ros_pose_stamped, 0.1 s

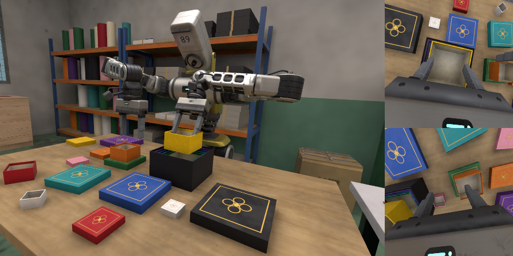R 460 -51 937, 1 0 -100, 0 -100 0, 74. L 406 137 961, 52 0 -85, 0 -100 0, 71. Base. Camera 951 453 1097, -87 -46 -19, -47 88 5
right_pose: {position: {x: 0.4601, y: -0.0506, z: 0.9375}, orientation: {x: -1.000, y: -0.002, z: -0.003, w: 0.000}}
right_gripper: {position: 0.0743}
left_pose: {position: {x: 0.4062, y: 0.1369, z: 0.9608}, orientation: {x: 0.962, y: 0.000, z: 0.272, w: 0.001}}
left_gripper: {position: 0.0706}
base: {forward: 0.0000, left: 0.0000, turn_left: 0.000}

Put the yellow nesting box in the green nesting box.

right_pose: {position: {x: 0.4602, y: -0.0507, z: 0.9373}, orientation: {x: -1.000, y: -0.002, z: -0.003, w: 0.000}}
left_pose: {position: {x: 0.4033, y: 0.1360, z: 0.9498}, orientation: {x: 0.963, y: -0.001, z: 0.270, w: 0.002}}
left_gripper: {position: 0.0747}
base: {forward: -0.0002, left: 0.0000, turn_left: 0.000}
